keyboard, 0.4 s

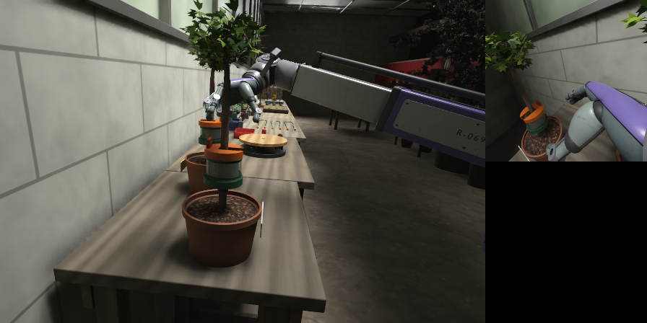R -16 84 628, 10 63 -77, -98 -9 -20, 89, tips 15 -4 122, 24 99 121, 6 100 123, -9 32 79, -18 32 70. Base. Camera 1180, 2 29 96, 100 -5 0

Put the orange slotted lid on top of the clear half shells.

esc
